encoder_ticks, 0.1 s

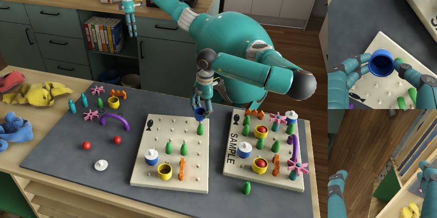R joints 141 111 -81 117 119 -111 -30, 364 -377 1057, 0 1 -100, 32 95 1, 126, tips 0 -75 146, 12 74 147, -12 74 147. L joints 117 90 -69 124 111 -93 -36, 411 247 952, 0 -3 -100, 15 99 -3, 37, tips 0 27 144, 12 -27 146, -12 -28 146. Torso joints 370. Base. Camera 985 839 1661, -42 -63 -65, -82 57 -2
3657,3306,1125,3375,3400,790,1703,126,0,-75,146,12,74,147,-12,74,147,3378,3077,1262,3463,3308,995,1637,37,0,27,144,12,-27,146,-12,-28,146,370,0,0,2048

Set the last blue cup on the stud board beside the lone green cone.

3656,3307,1125,3375,3400,790,1702,126,0,-75,146,12,74,147,-12,74,147,3365,3077,1259,3472,3297,1010,1640,23,0,-1,133,12,-4,139,-12,-4,138,370,0,0,2048
